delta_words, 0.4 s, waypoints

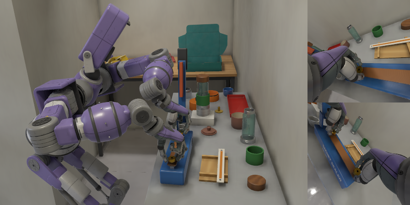R 25 579 951, -1 100 0, 95 1 32, 25, tips 14 27 124, 25 67 126, 6 67 126, -10 43 56. L 69 580 1147, 0 100 0, -93 0 -38, 26, tips 15 -25 124, 24 -66 126, 5 -66 126, -10 -43 55. Base. Camera 682, -2 37 93, 100 6 0

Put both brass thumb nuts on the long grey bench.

R right 1 down 1 away 1 cw 43 open 3t500500500i499502500m500501500r500499505 L down 2 away 1 cw 43 open 3t500500500i500497500m500498500r500503507 B500500500
